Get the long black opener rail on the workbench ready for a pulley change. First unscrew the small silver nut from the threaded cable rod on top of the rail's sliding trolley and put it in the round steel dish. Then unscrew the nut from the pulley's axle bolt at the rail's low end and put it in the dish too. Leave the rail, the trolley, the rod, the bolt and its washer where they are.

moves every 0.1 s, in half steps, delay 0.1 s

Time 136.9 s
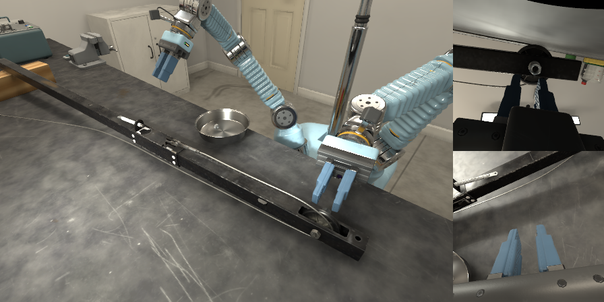C537 R443566429450574456434500575024e503569511 L533582321444525421582500442024e637557402

L511520495
L509502494
L509474497
L501466501
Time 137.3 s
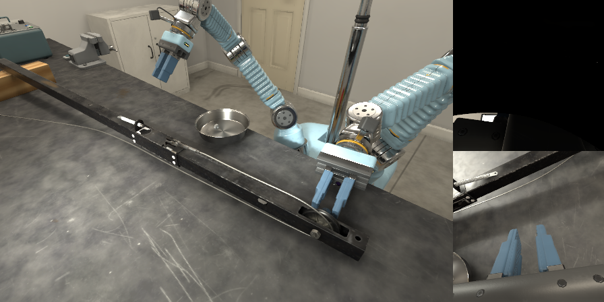C537 R443566429450574456434500575024e503569511 L534585320444524421582500442024e637557402

L493476507
L491494508
L496518504
L504532499
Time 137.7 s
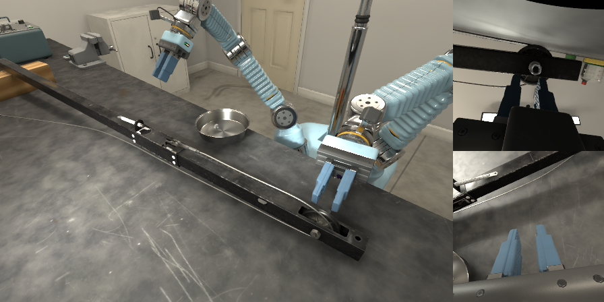C537 R443566429450574456434500575024e503569511 L533582321444525421582500442024e637557402

L510520496
L509500494
L509474497
L501466501
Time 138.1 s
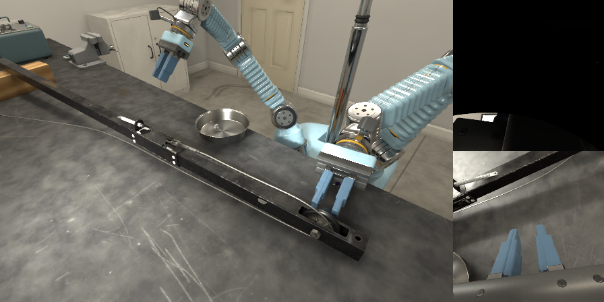C537 R443566429450575456434500575024e503569511 L534586320444525421582500442024e637557402

L493476507
L491494508
L496518504
L503532500
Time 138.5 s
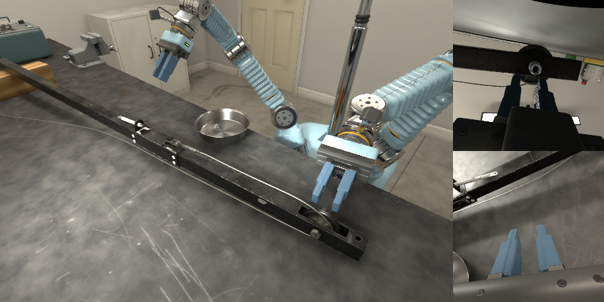C537 R443566429450574456434500575024e503569511 L533582321444525421582500442024e637557402

L511520495
L509502494
L509474497
L501466501
